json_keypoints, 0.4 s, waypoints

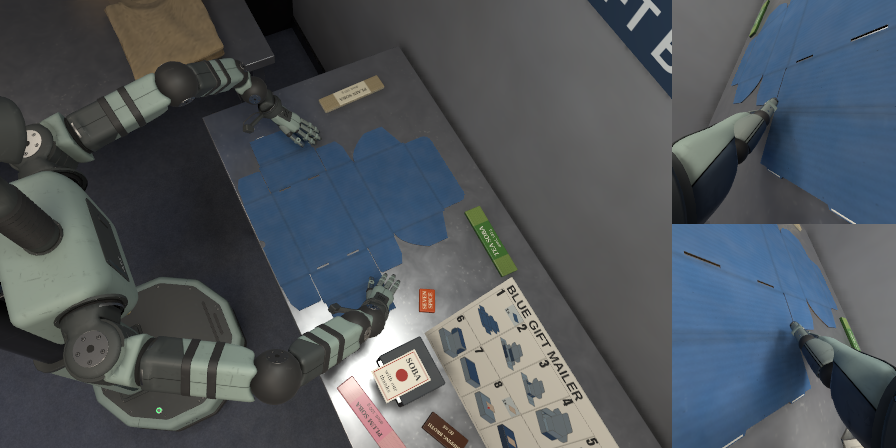R 607 -271 795, -7 -4 -100, 82 57 -8, 26, tips 47 87 62, 22 121 81, 3 131 84, -15 122 82. L 608 269 798, -7 5 -100, -82 56 8, 24, tips 47 -87 63, 22 -118 85, 4 -129 85, -15 -121 82. Base. Camera 338 -501 2097, 20 33 -92, 90 -43 4
{"right": {"points": [615.0, -265.8, 914.8, 588.0, -284.1, 797.1, 625.6, -257.8, 793.4], "thumb": [46.6, 87.2, 62.3], "index": [22.1, 121.1, 81.0], "middle": [2.7, 130.6, 83.7], "ring": [-14.7, 122.0, 81.6]}, "left": {"points": [615.7, 262.7, 917.7, 589.7, 281.7, 800.0, 626.0, 256.8, 796.3], "thumb": [46.6, -86.9, 62.6], "index": [22.0, -118.0, 84.7], "middle": [4.1, -129.4, 85.4], "ring": [-14.5, -121.3, 82.1]}, "base": [0.0, 0.0, 0.000]}

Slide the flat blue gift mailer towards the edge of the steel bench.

{"right": {"points": [615.6, -264.7, 909.0, 588.0, -283.6, 791.6, 624.7, -258.0, 787.4], "index": [22.1, 122.1, 80.3], "middle": [3.2, 129.1, 85.6], "ring": [-14.6, 121.1, 82.2]}, "left": {"points": [615.9, 262.8, 914.1, 589.6, 282.0, 796.5, 626.3, 256.8, 792.7], "thumb": [46.8, -87.0, 62.1], "index": [22.9, -120.3, 80.3], "middle": [3.1, -130.4, 84.4], "ring": [-14.6, -121.4, 82.0]}, "base": [-0.1, 0.0, 0.000]}
